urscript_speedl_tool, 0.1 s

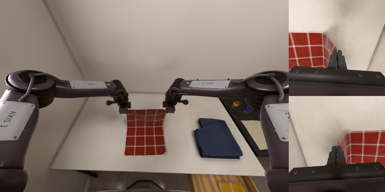R 165 613 453, 0 97 26, -1 26 -97, 2. L -133 624 454, 0 97 26, 1 -26 97, 2. Base. Head 0 46. Camera 1646, 0 72 69, 100 0 0

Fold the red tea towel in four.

speedl(in_tool([-0.010, 0.084, 0.015, 0.07, -0.02, -0.05]), a=5) # right
rq_move(247) # right
speedl(in_tool([0.014, -0.088, 0.015, -0.03, 0.01, -0.02]), a=5) # left
rq_move(247) # left
set_base([0.000, 0.000, 0.00])
set_head([0.00, 0.00])
